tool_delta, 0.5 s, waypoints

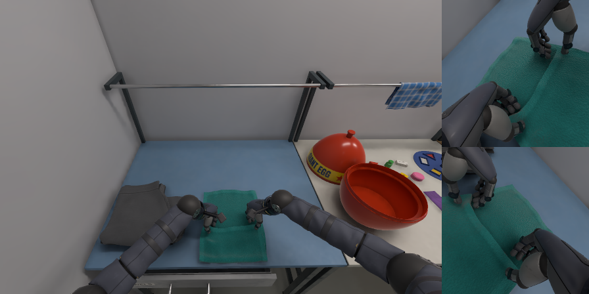R 132 738 362, -1 96 -26, -45 23 86, 23, tips 15 28 125, 21 66 126, 4 66 125, -13 66 122, -28 68 109. L -40 738 347, 2 96 -26, -39 -23 -89, 22, tips 15 -28 125, 21 -66 125, 4 -65 126, -12 -66 122, -28 -68 109. Base. Head 0 42. Camera 1549, 0 67 74, 100 0 0

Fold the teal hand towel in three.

R486523492452486514511t500494500i500506500m500504500r500505500l500506500 L491476493547486497511t500506500i500496500m500494500r500494500l500494500 B500500500
